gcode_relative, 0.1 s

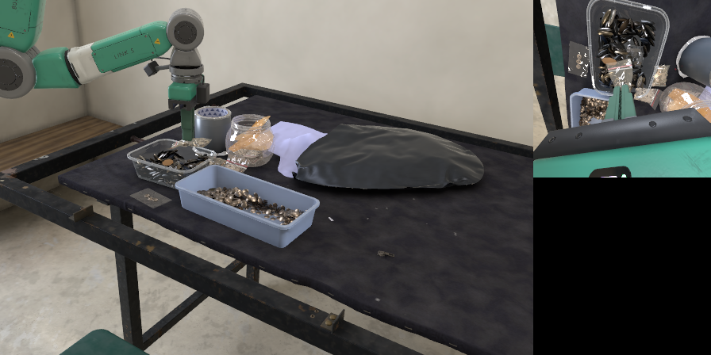R 150 -168 113, 0 1 -100, 92 40 1, 2. Base. Camera -654 -861 528, 77 47 -44, 54 -84 4

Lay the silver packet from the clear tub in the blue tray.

G91 G1 X-6.0 Y-22.4 Z-1.2 A-0.1 B0.4 C-1.0 S4.3
